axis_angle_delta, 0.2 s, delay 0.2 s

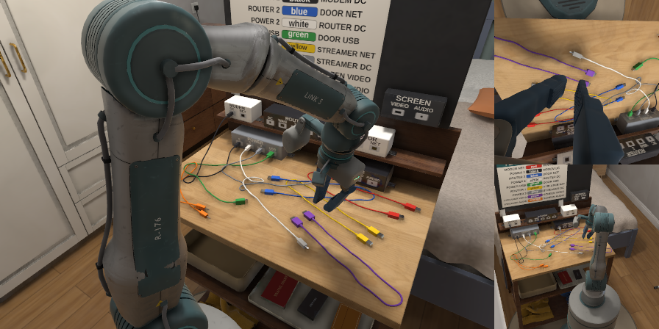R 423 -169 148, 15 16 -98, 44 87 21, 19. Base. Camera -169 -275 645, 74 37 -56, 41 -91 -5

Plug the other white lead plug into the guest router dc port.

position: -0.6 1.4 -2.9; rotation: 0.04 -0.04 -1.00 28.9
base: 0.0 0.0 0.0
